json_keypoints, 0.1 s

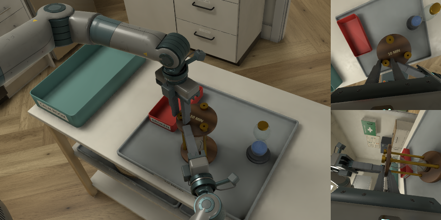R 611 167 184, 36 93 0, 0 0 -100, 10. L 622 214 205, 0 0 -100, 21 -98 0, 35. Base. Camera 309 -376 1015, 27 60 -76, 84 -52 -11
{"right": {"points": [567.5, 54.8, 183.5, 611.2, 166.5, 198.8, 611.1, 166.6, 168.4]}, "left": {"points": [621.6, 213.9, 325.4, 627.3, 187.0, 205.4, 615.8, 240.8, 205.4]}, "base": [0.0, 0.0, 0.000]}

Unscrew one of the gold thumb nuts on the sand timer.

{"right": {"points": [567.6, 54.7, 182.0, 611.4, 166.3, 192.3, 611.3, 166.4, 172.3]}, "left": {"points": [621.8, 214.2, 325.1, 609.4, 189.5, 205.2, 633.9, 238.7, 205.1]}, "base": [-0.1, 0.0, 0.000]}
